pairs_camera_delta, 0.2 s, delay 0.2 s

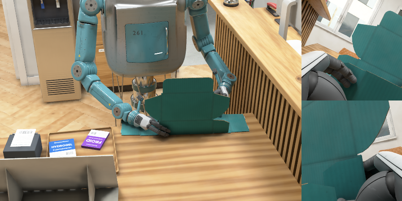R 64 124 1906, 91 40 11, 5 14 -99, 29, tips 20 30 123, 21 75 126, 4 73 126. L 258 17 2036, -81 49 -32, -48 -23 85, 48, tips 15 -17 124, 21 -79 125, 5 -82 125. Base. Camera 1913, -1 -85 -52

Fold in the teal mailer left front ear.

R: position x=+0 y=+3 z=+3 rotation rx=-0.1 ry=-0.3 rz=+0.5 grip=+6 thumb thumb_x=-5 thumb_y=-6 thumb_z=+1 index index_x=+0 index_y=-1 index_z=+0 middle middle_x=+0 middle_y=+0 middle_z=+0 | L: position x=-33 y=+10 z=-17 rotation rx=+0.0 ry=+0.0 rz=+0.0 grip=+4 thumb thumb_x=-1 thumb_y=+3 thumb_z=+0 index index_x=+0 index_y=-3 index_z=+0 middle middle_x=-1 middle_y=+2 middle_z=+0 | base forward=+0 left=+0 turn_left=+0.0
